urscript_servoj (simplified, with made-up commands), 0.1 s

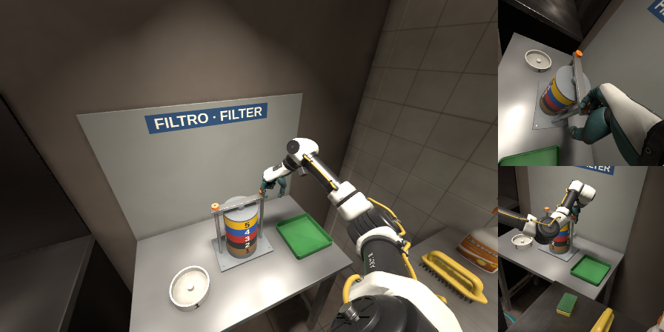R joints 24 62 85 87 -86 -45, 453 -500 304, 0 0 -100, 71 70 0, 27, tips 15 17 124, 15 73 125, 6 43 74, -10 40 66, -21 39 60. Torso joints 444. Base. Camera 58 -64 790, 66 -54 -52, -63 -78 0
servoj([0.4236, 1.0860, 1.4896, 1.5231, -1.5035, -0.7806])
rq_move(184)
set_thumb([0.015, 0.017, 0.124])
set_index([0.015, 0.073, 0.125])
set_middle([0.006, 0.043, 0.074])
set_ring([-0.010, 0.040, 0.066])
set_little([-0.021, 0.039, 0.060])
set_torso([0.444])
set_base([0.000, 0.000, 0.0000])

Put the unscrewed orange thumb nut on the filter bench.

servoj([0.5201, 0.9784, 1.4578, 1.4089, -1.5780, -0.7713])
rq_move(187)
set_thumb([0.015, 0.019, 0.124])
set_index([0.015, 0.075, 0.125])
set_little([-0.021, 0.040, 0.059])
set_base([0.000, 0.000, 0.0006])
